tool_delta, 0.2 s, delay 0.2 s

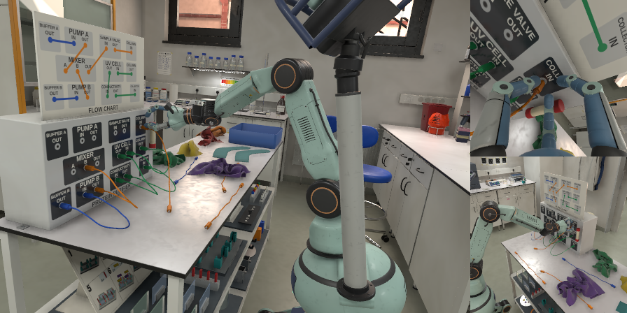R -316 199 1185, -96 22 17, 6 -41 91, 32, tips 0 -24 146, 21 12 147, -21 12 147. Base. Camera 455, 2 25 97, 100 -8 0

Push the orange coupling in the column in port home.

R480488509495495511499t500500500i500500500m500500500 B500500500
